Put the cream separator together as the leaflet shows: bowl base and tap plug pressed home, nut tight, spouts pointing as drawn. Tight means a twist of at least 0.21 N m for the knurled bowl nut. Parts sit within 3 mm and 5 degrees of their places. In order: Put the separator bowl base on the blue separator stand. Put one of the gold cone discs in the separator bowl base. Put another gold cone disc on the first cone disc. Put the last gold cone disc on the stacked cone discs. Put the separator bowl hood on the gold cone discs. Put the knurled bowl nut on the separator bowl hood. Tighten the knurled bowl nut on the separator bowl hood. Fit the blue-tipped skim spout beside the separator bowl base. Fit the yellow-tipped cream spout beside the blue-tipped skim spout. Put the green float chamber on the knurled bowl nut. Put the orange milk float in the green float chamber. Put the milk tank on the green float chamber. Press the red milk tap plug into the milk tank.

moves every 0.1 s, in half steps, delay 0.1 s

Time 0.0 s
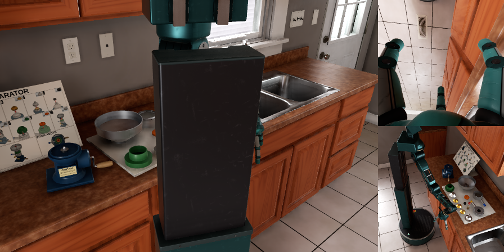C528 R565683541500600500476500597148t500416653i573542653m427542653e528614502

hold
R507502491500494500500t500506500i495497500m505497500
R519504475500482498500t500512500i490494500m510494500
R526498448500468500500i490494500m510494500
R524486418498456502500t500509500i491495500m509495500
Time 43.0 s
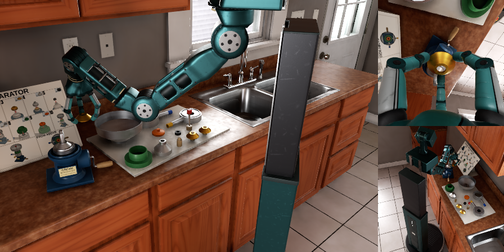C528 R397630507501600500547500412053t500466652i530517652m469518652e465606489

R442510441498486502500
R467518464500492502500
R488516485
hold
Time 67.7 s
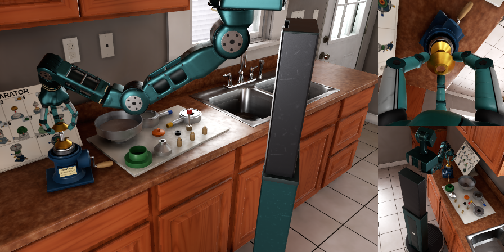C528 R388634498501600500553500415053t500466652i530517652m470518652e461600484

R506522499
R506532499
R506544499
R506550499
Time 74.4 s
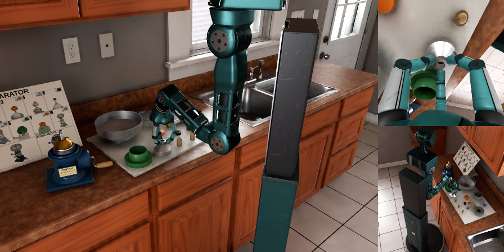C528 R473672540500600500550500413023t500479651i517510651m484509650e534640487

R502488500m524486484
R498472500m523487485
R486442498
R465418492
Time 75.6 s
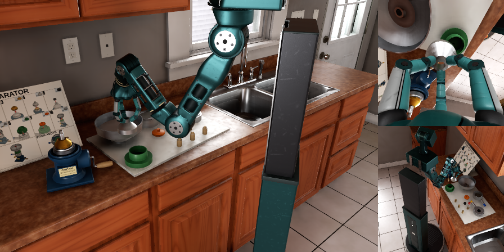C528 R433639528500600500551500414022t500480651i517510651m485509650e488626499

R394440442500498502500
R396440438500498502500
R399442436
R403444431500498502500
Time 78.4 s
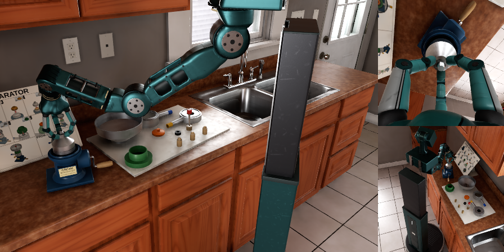C528 R387641497502600504553502415022t500480651i517510650m485509650e462602483

R506502501t500523487i472483480m525486483
Rt500508497i490493495m509495496
R506504501t500499500i500500501m500500501
Rt500499500i501501500m499500500
Rt500499500i501501500m499501500
Rt500498499i501501499m499501499
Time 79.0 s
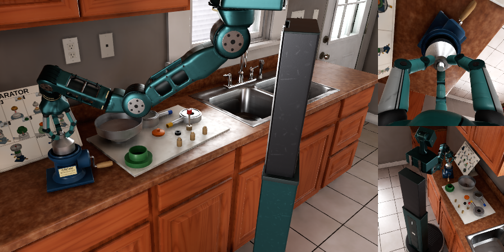C528 R388641497501600504553503415027t500477651i519511651m483510651e462602483

Rt500494500i505503500m494503500
Rt500491501i508504501m491505501
Rt500494501
R506486501t500498501i503502501m496503502
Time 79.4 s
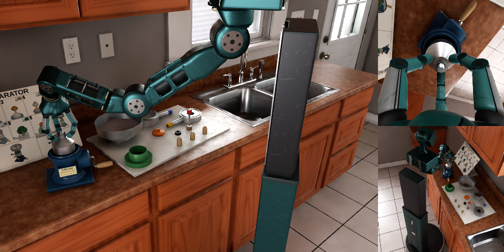C528 R388641497502600504553502415042t500470652i525515652m475514651e462602483

R506456503
R519436520500504500500
R549442552500510500500
R576468581498514500500
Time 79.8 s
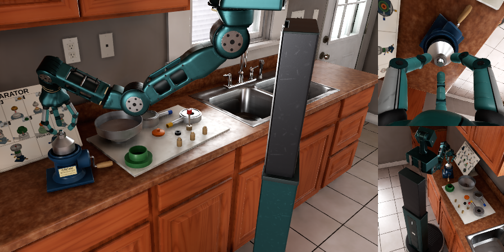C528 R391631501501600504551503414043t500470652i526515652m474515653e462602485

R592498595498518500500t500499500
R599518597500520500500
R600532592500520498500
R599536587500520498500
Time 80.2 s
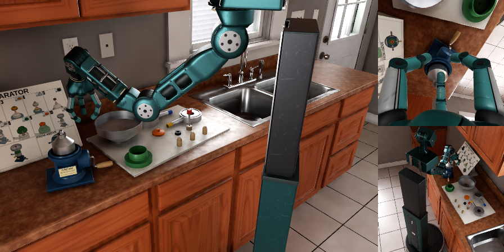C528 R410633521501600503539502408044t500469652i526515652m474515653e472614495

R601538582500520498500
R605538580500522500500
R606540578500524500500
R606542578500524500500
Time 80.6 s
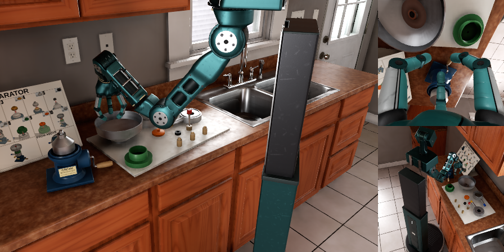C528 R432642539501600502522502402044t500469652i526515652m474515653e486624502

R606544576500524498500
R606544572500526500500
R605546570500528500500
R605548570500528500500
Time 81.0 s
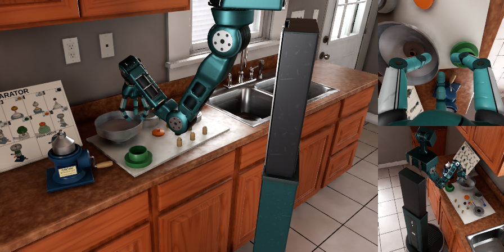C528 R451650552501600501506501400044t500469652i526515652m474515653e500631506

R605554570500526500500
R603560568500526500500
R599564566500528500500
R595566567500528500500
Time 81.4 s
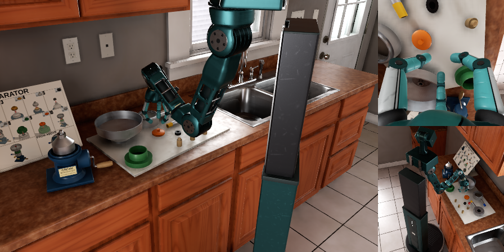C528 R471661566501600500487500401044t500469652i526515652m474515653e513635507

R591566565500526500500
R580560557502522500500
R557548541502516500500
R533534524502510500500
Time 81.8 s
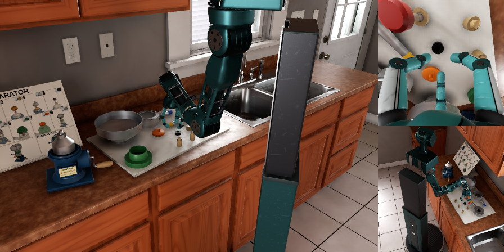C528 R487673578500600499471499404044t500469652i526515652m474515653e519636508

hold
R504506501
hold
hold
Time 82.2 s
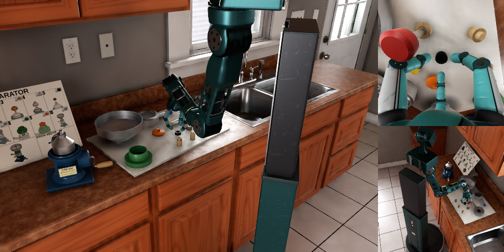C528 R488675579500600500470500405044t500469652i526515652m474515653e520636508

hold
R502516498
R502532498500500502500
R504536498
R504526500
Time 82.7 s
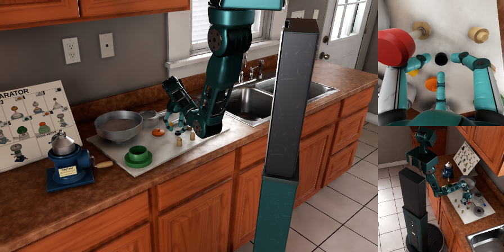C528 R488679579500600500470500405044t500469652i526515652m474515653e521637507

R502514500
hold
hold
hold
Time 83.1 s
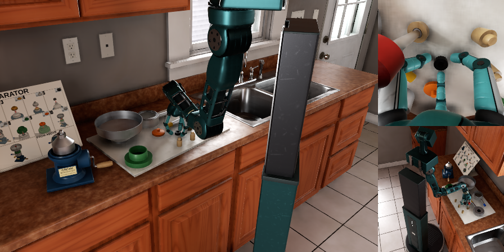C528 R488682579500600500470500405044t500469652i526515652m474515653e521637507

R504502500t500505500i496498500m505497500
Rt500510500i491495500m509495500
Rt500504499i495497498m506497498
Rt500514494i482489491m519489490
R502502502t500525487i469482480m531482479
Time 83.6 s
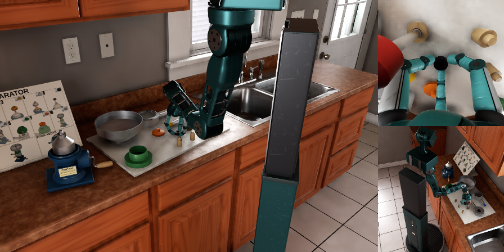C528 R488682579500600500470500405026t500477651i518510650m482510651e521637507

R502502502t500531482i464479472m537479471
Ri466480474m535480473
hold
R504498500i468481475
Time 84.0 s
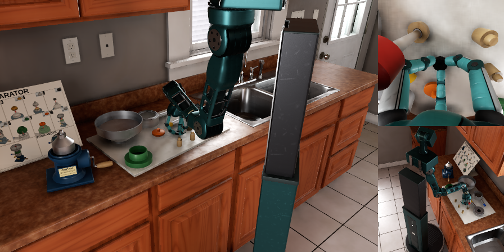C528 R488682579500600500470500405022t500479650i515509649m484509650e521637507

R502488500
R498474496500496500500
R477452481500486500500
R455436463500476500500
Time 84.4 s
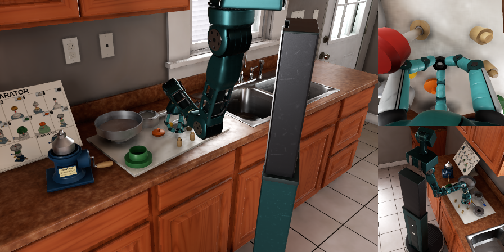C528 R485675577500600500476500403022t500479650i515509649m484509650e520637507

R431430446500462500500
R415432434498454500500
R407434429498450500500
R403436429498448500500
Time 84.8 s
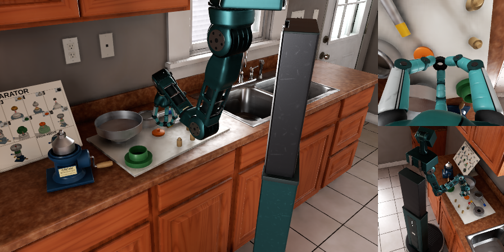C528 R470662565500600501503501400022t500479650i515509649m484509650e515636506

R401440432498448500500
R401442430498448500500
R398448428498448500500
R396452426498450500500
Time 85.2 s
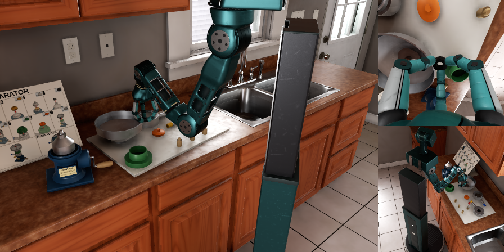C528 R446649549501600500543500410022t500479650i515509649m484509650e503632506

R394458426498452502500
R396460424498454502500
R398460422498456502500
R399460420500456500500m534479473
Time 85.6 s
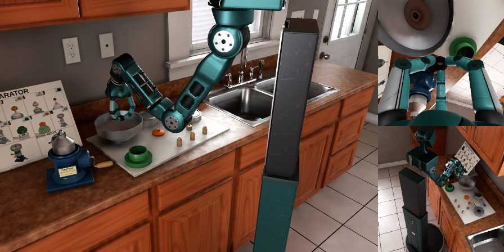C528 R427642535501600500567500425022t500479650i515509649m484509650e489626504

R401464417500458502500m534479472
R403466413498460502500m534479472
R404466411498462502500m534479472
R408466409498464502500m534479472
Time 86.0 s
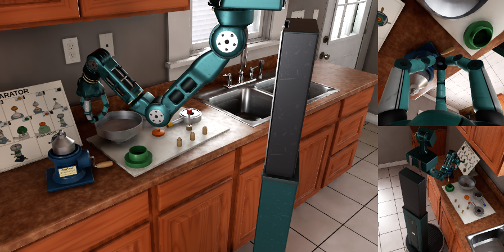C528 R404634515501600500587499451022t500479650i515509649m484509650e475617498

R412470408500466502500m534479472
R421476413500470502500m534478472
R443492432500478502500m534478472
R466506456498486502500m534478472
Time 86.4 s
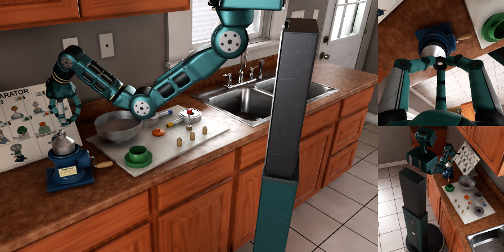C528 R389630499501600501595499468022t500479650i515509649m484509650e465606491

R487510479t500530482m534478472
R500504496498498502500m534478472
Rm534478472
Rm534478472
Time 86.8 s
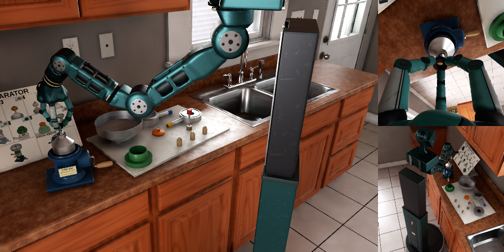C528 R387631497500600500595500470022t500479650i515509649m484509650e465605490

Rm534478472
Rm534478472
R506502501500500502500m534478472
R510508501501500506500m534478472
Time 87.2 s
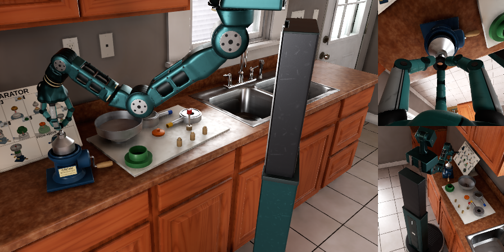C528 R387631497500600500595500470022t500479650i515509649m484509650e465606490

R510514501501500506500m534478472
R508518501m534478472
R506518501m534478472
R504516500m534478472
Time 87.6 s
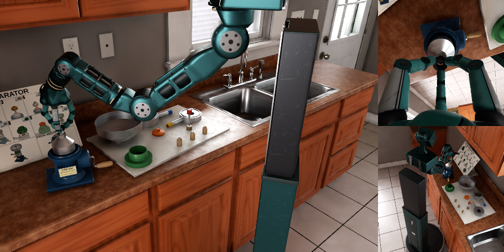C528 R388635498497600500595502470022t500479650i515509649m484509650e467609490

R504510500500522500500m534478472
R504504500500562500500m534478472
R502502500498592498500m534477472
R500502500500604498500m534477472
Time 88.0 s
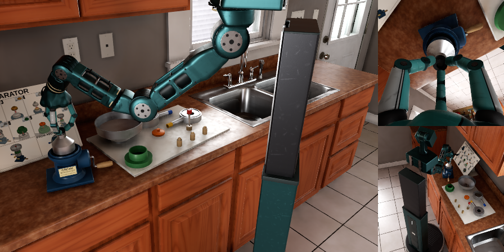C528 R388636497498600500572501431022t500479650i515509649m484510650e466607487

R502502500500606498500m534477472
R502502500500606498500m534477472
R504502501500592498500m534477472
R504500501500568498500m533477472
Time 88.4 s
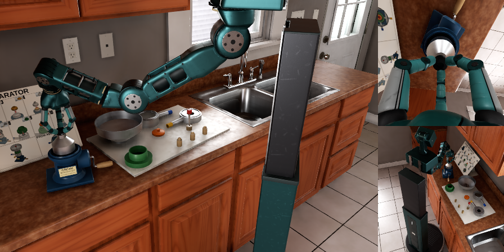C528 R388636497499600500519500402022t500479650i516509650m484509650e458596483

R506500501500548498500m533477472
R506500503500540498500m533477472
R508500503500538498500m533477472
R510500503500536498500m533477472
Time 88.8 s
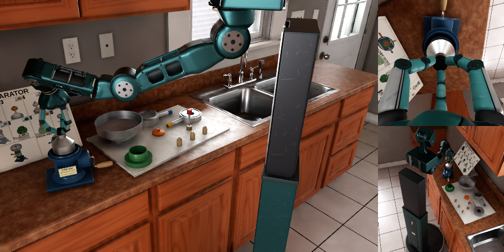C528 R388636497501600501484501401022t500479650i516509650m484509650e454586483

R512500503500522498500m533477472
R514500502498508500500m533477472
Rm533477472
Rm533477472
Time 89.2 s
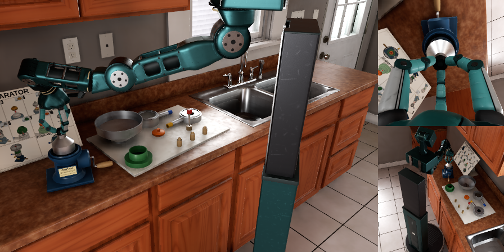C528 R388636497501600500477501403022t500479650i516509650m484509650e452581483

Rm533477472
Rt500522489i476486484m525483483
Rt500507497i492495496m508494496
R512502503t500499500i500500501m500500501
Rt500499500i501500500m499500500
R514504502500496500500t500498500i501500500m499501500
R514504502500486500500i501501499m498501499
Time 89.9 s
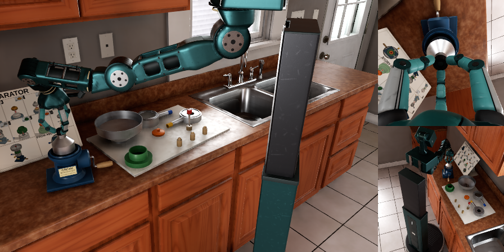C528 R387636497501600501477501403027t500477651i518511651m482510651e452581483

R514502500498474502500t500493500i506504500m493504500
R516500498498470502500t500485501i514508501m486508501
R518498498500468500500t500481501i520511501m482510501
R518498498500468500500t500480501i519511501m481511501
